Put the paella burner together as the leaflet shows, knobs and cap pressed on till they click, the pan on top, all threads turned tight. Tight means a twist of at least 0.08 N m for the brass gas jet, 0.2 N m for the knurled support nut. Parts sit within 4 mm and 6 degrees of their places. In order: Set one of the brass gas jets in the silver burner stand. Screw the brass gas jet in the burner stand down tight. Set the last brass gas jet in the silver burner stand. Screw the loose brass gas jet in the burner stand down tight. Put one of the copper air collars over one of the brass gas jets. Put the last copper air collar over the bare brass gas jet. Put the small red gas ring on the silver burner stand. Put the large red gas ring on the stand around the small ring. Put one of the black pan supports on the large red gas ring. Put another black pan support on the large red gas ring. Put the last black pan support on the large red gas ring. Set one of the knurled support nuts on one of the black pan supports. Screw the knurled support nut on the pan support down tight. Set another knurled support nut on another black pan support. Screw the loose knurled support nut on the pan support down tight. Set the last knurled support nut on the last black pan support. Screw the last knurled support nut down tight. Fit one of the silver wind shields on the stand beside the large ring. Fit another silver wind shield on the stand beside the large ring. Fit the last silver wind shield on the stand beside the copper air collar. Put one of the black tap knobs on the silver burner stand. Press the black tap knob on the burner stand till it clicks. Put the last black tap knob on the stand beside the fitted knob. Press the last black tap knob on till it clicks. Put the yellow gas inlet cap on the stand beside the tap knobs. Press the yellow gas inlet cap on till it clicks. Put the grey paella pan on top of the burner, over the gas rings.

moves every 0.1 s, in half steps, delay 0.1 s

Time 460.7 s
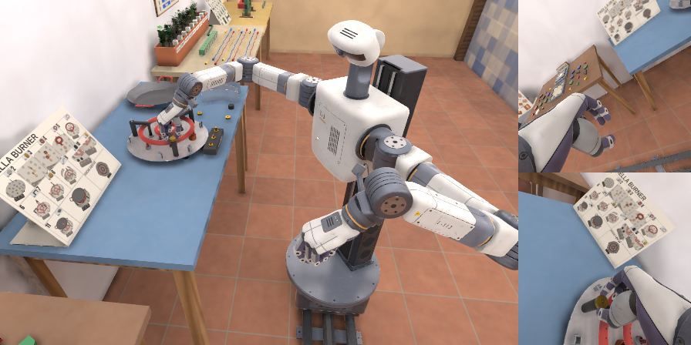C539 R412674526500600500409500458011t511528624i516563626m506545570r490540563l478540556e485635601 L531647364500600501600500506025t515473624i524433626m507433626r490460566l479460560e629633365

hold
hold
hold
hold
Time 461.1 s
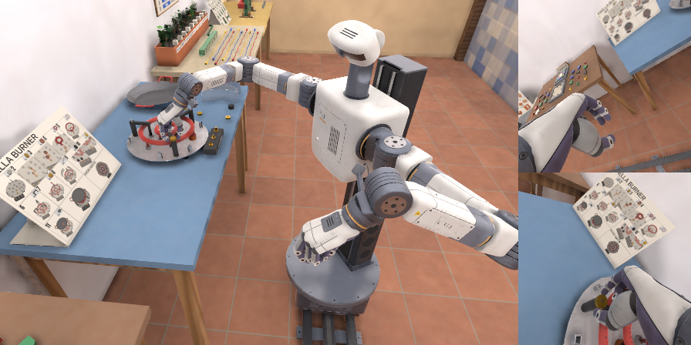C539 R412674526500600500409500458017t515524624i515568626m506545571r490540564l478540557e485635601 L531647365500600501600500506025t515473624i524433626m507433626r490460566l479460560e629633365

hold
Rt500501500i500501500m500500502r500500501
Ri500502500r500500502l500500502
Rm500500502
R500494500t500495500i500506500m500500502r500500502
R500480500r500500502l501500501
R500470500m500499501
Rm500499501
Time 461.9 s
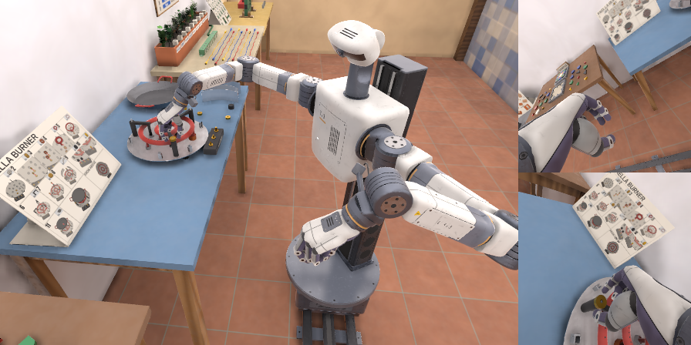C539 R412671526500600500409500458024t515520624i516574626m506545573r490540566l479540559e485634601 L531647365500600501600500506025t515473624i524433626m507433626r490460566l479460560e629633365

R500492500l500499501
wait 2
Ri500501500
Rt500494501i501508501m499500508
Rt499484502i501519501m498509530
